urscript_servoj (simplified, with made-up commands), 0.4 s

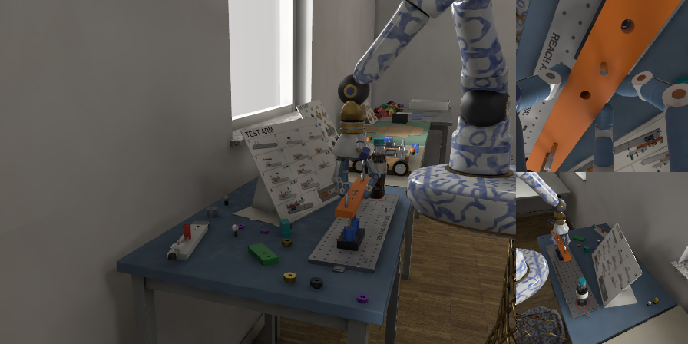R joints -73 28 -48 129 36 37 -2, 356 181 136, 0 0 -100, 100 0 0, 36, tips 0 -39 147, 18 11 144, -15 11 144. Torso joints 582. Base. Camera 154 1238 445, 38 -89 -24, -92 -39 -2
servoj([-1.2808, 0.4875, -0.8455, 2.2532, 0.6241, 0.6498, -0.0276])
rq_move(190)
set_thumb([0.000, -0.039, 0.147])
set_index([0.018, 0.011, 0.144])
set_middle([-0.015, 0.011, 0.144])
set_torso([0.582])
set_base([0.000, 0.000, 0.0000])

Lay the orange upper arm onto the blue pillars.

servoj([-1.2639, 0.4974, -0.8266, 2.2585, 0.6422, 0.6348, -0.0456])
rq_move(218)
set_thumb([0.000, -0.015, 0.139])
set_index([0.019, -0.002, 0.142])
set_middle([-0.015, -0.004, 0.140])
